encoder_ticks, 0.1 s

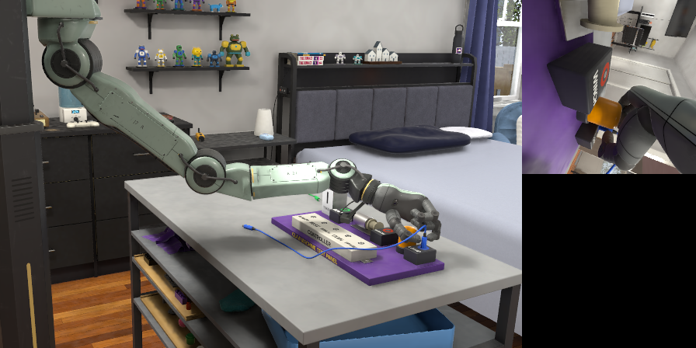R joints 44 45 50 -52 -40 -18, 572 -692 68, -40 -81 -42, 89 -45 1, 7, tips 22 37 129, 24 75 131, 8 52 89, -13 49 79. Torso joints 534. Base. Camera -614 -1278 536, 70 67 -24, 69 -72 2
2550,2558,2622,1457,1588,1847,7,22,37,129,24,75,131,8,52,89,-13,49,79,534,0,0,2048

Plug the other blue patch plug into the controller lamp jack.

2544,2547,2675,1500,1554,1803,7,23,37,129,24,75,130,7,52,89,-13,48,80,534,0,0,2048
